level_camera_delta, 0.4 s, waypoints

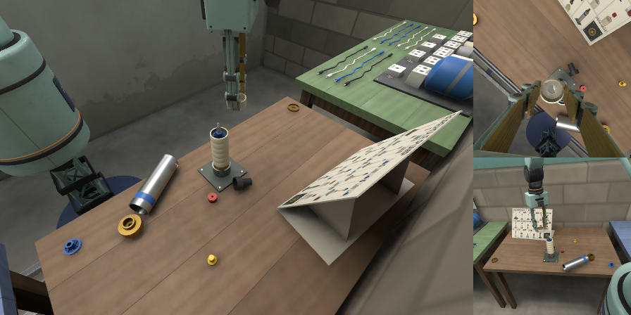R -2 305 492, 2 100 1, -19 1 -98, 51. Camera 584, 0 74 67, 100 0 0

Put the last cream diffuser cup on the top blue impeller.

R452527470499501503492
